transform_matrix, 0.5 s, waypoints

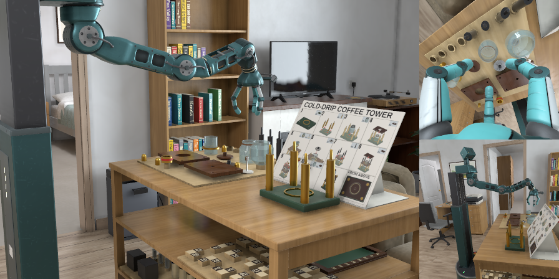R 724 14 1034, 0 0 -100, -85 -52 0, 70, tips 0 -43 153, 38 22 153, -37 22 152. Base. Camera -456 -1562 1273, 53 83 -18, 84 -54 -1
matrix: 0.524 -0.852 -0.004 0.724 -0.852 -0.524 -0.003 0.014 0.000 0.005 -1.000 1.034; gripper: 0.070; thumb: 0.000 -0.043 0.153; index: 0.038 0.022 0.153; middle: -0.037 0.022 0.152
base: 0.000 0.000 0.000

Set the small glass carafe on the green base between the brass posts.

matrix: 0.528 -0.849 -0.005 0.724 -0.849 -0.528 -0.003 0.017 0.000 0.005 -1.000 0.943; middle: -0.038 0.022 0.152
